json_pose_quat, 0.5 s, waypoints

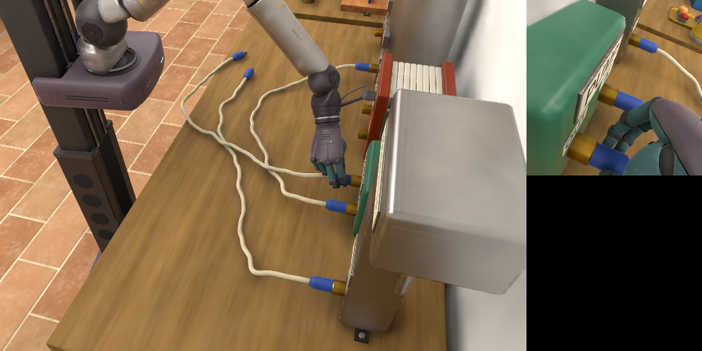R 659 -181 62, 32 -5 -94, -16 -99 0, 19, tips 13 30 124, 23 64 125, 6 64 125, -10 43 56, -22 42 51. Base. Camera 544 -916 803, -7 70 -71, 99 10 0
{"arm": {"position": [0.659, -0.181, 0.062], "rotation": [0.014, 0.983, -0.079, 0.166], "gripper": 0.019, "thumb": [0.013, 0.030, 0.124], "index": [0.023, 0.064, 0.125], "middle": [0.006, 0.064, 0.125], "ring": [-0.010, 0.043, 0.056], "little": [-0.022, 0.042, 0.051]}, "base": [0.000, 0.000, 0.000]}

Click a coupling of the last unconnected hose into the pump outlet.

{"arm": {"position": [0.657, -0.181, 0.069], "rotation": [0.013, 0.983, -0.077, 0.165], "gripper": 0.043, "thumb": [0.014, 0.015, 0.124], "index": [0.023, 0.077, 0.125], "middle": [0.006, 0.077, 0.125], "ring": [-0.010, 0.042, 0.058], "little": [-0.022, 0.042, 0.054]}}
